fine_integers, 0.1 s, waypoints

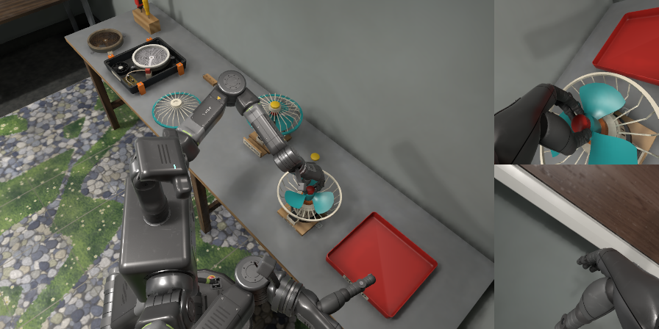R 399 -347 677, 99 3 12, 3 -100 2, 96, tips 15 -12 123, 21 106 124, 4 106 125, -13 107 122, -28 104 102. L 493 221 171, 0 0 -100, -99 -11 0, 22, tips 22 -28 124, 24 -65 125, 6 -64 124, -10 -43 56, -22 -42 51. Base. Camera 155 -478 1298, 9 59 -80, 99 -13 1
39912,-34748,67735,-20762,-614,-23479,9600,1494,-1206,12305,2111,10564,12424,395,10632,12533,-1255,10668,12163,-2815,10436,10223,49274,22051,17063,-23445,20909,-54,2234,2176,-2753,12391,2370,-6537,12533,598,-6436,12445,-1014,-4303,5585,-2179,-4180,5088,0,0,0

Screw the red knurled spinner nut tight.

39944,-34727,67711,-20777,-607,-23463,9600,1492,-1200,12307,2113,10562,12425,393,10631,12533,-1256,10666,12164,-2815,10434,10224,49275,21907,17068,-21652,22687,-148,826,1302,-5448,11391,2181,-4999,12011,571,-5293,11983,-1021,-4368,5559,-2136,-4179,5080,-20,3,0
